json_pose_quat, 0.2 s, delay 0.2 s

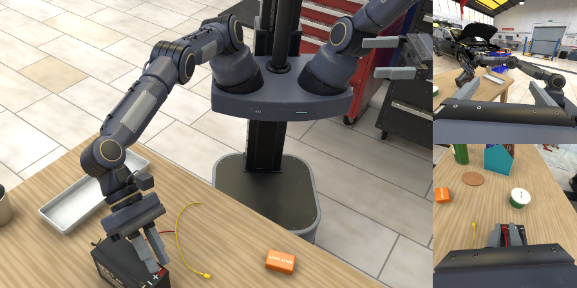R 798 -307 113, 60 49 -63, 77 -55 31, 18. L 452 122 353, -4 -100 -7, -100 4 0, 110. Camera 1191 -189 779, -74 -2 -68, -3 100 0
{"right": {"position": [0.798, -0.307, 0.113], "rotation": [0.057, -0.773, -0.468, -0.424], "gripper": 0.018}, "left": {"position": [0.452, 0.122, 0.353], "rotation": [0.492, 0.505, -0.529, 0.472], "gripper": 0.110}}

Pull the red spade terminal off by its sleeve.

{"right": {"position": [0.798, -0.307, 0.112], "rotation": [0.058, -0.774, -0.468, -0.423], "gripper": 0.000}, "left": {"position": [0.453, 0.122, 0.353]}}
